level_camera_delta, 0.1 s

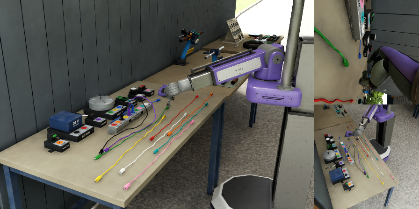R 77 731 1981, 39 59 71, -85 -7 53, 11, tips 17 27 104, 17 69 105, 6 37 87, -9 31 78, -19 32 70. Base. Camera 805, 0 37 93, 100 -1 0

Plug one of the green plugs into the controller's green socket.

R500505500500500500501t500499501i500501500m500500500r500500500l500500500 B500500500
